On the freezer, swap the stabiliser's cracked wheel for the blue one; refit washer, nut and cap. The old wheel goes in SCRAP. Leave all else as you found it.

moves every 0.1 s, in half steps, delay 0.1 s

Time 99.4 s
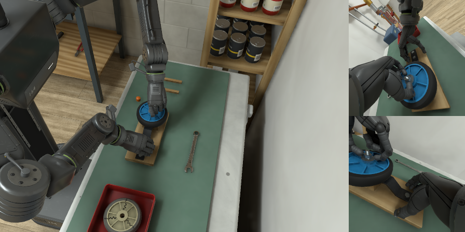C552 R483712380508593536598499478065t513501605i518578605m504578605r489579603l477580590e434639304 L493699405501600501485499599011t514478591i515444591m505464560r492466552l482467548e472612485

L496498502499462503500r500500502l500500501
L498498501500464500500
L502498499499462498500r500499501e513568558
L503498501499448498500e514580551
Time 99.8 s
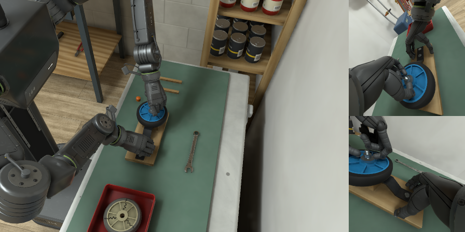C552 R484712379508593536598500478065t513501605i518578605m504578605r490579602l477580590e434639305 L492699406499600500462499593011t514478591i515444591m505463562r492467555l482467550e470608483

L501500502500420500500
L502498504499394498500
L501496502499378498500
Rr496500501 L500496500499372498500e526516421
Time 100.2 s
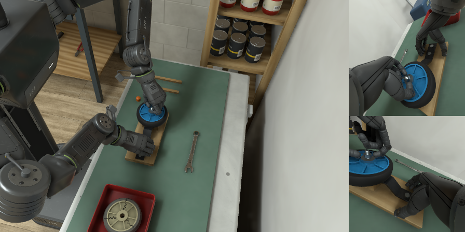C552 R484712380508593536598500478065t513501605i518578605m504578605r490579602l477580590e434639304 L492699406499600501428499570011t514478591i515444591m505463562r492466555l482467550e473620489

L497498499499372498500e519470382
L496500500502372499500e503432350
L496500500504372498500e485414334
L496498502504390498500e472422354
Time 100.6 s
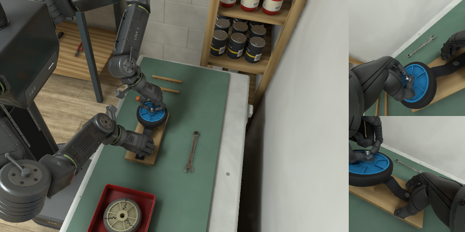C552 R484712380508593536598500478065t513501605i518578605m504578605r489579602l477580590e434639305 L492699406499600499400499503011t514478591i515444591m505463562r492466555l482467550e476618474

Rr497500502 L498496501503428496500
hold
hold
Rr496500501
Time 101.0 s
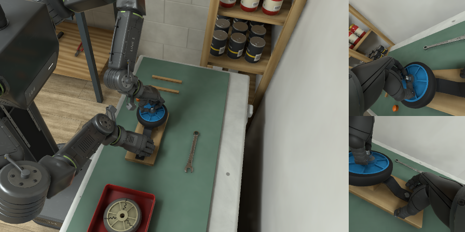C552 R483712379508593536598500478065t513501605i518578605m504578605r490579602l477580590e434639305 L492699406501600500411500455011t514478591i515444591m505463562r492466555l482467550e473609456

hold
hold
hold
L501500502501508502500t500495500i500505501
Rr496500500 L501500502499514503500
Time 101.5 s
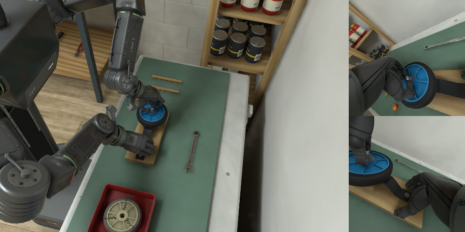C552 R484712379509593536598499478065t513501605i518578605m504578605r490579603l477580590e434639304 L492699406500600500411500455011t514477591i515444591m505463562r492466555l482467550e473609455

L501500502499516503500i500505500
L501500502500516500500t500498500i501506500
L501498502500528500500i501506500e496490515
Rr496500501 L501498502500546500500t501500499i501503498
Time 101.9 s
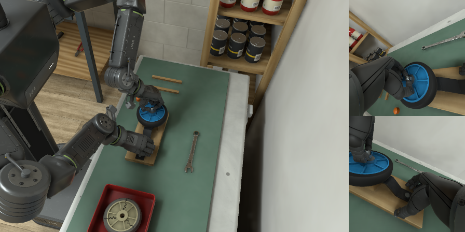C552 R484712379508593536598500478065t513501605i518578605m504578605r490579602l477580590e434639304 L492699407500600500407500463004t514473591i515450593m505463562r492466555l482467550e473608457

L502500499500580500500t501494496i502507494m500500498r500500498l500500499
L499502498498612501500t501488493i502512491m500500497l500500498e513536618
L501500497498634501500t501487493i502513492r500500497l501500498e514576662
L502500499498644501500t502486493i501515492m500500497l501500498e504590665
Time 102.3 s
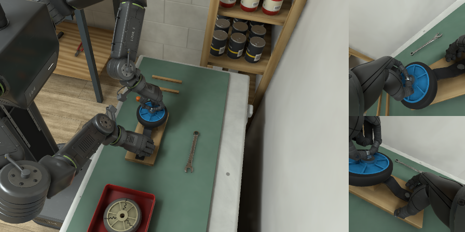C552 R484712379508593536598500478065t513501605i518578605m504578605r489579602l477580590e434639305 L492699406499600501401499511003t514472590i518451591m505463560r492466553l482467548e473608466

Rr496500502 L500500500499646498500t503486493r500500498l501500498e489572634
L500502500499642498500i502515491m500500497r500500498l500500498e484526581
L499502498497624499500r500500498l500500498
L502502499496600500500e493482503
